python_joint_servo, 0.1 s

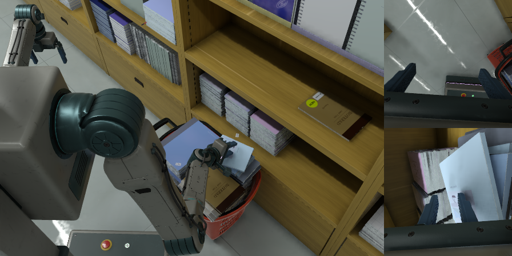R joints -11 14 79 -50 -36 -7, 475 -478 195, 64 -56 -53, -39 36 -85, 33. L joints 44 0 62 0 -107 0, 724 239 446, 0 0 -100, 0 -100 0, 110. Torso joints 715. Camera -351 -446 1373, 62 9 -78, 5 -100 -7
right.servo_j([-0.193, 0.248, 1.385, -0.867, -0.623, -0.117])
right.gripper.move(0.033)
left.servo_j([0.776, -0.001, 1.089, -0.002, -1.865, 0.000])
left.gripper.move(0.110)
torso.move(0.715)

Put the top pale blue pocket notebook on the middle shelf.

right.servo_j([-0.248, 0.236, 1.431, -0.894, -0.631, -0.095])
right.gripper.move(0.034)
left.servo_j([0.777, -0.001, 1.087, -0.002, -1.864, 0.000])
